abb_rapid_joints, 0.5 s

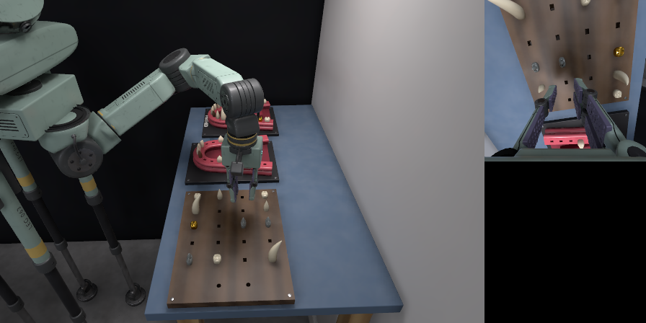R joints -49 113 77 102 65 97 33, 685 -57 71, 0 1 -100, -100 1 0, 30. Torso joints 570. Camera 770 -622 584, -12 80 -59, 99 14 -1
MoveAbsJ [-48.8,113.2,77.0,102.4,64.8,97.2,33.2], vmax, fine, tool0;
g_MoveTo 29.9;
Set_torso [569.8];

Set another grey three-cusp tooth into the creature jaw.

MoveAbsJ [-42.9,112.2,79.7,101.5,66.1,94.8,18.5], vmax, fine, tool0;
Set_torso [570.8];
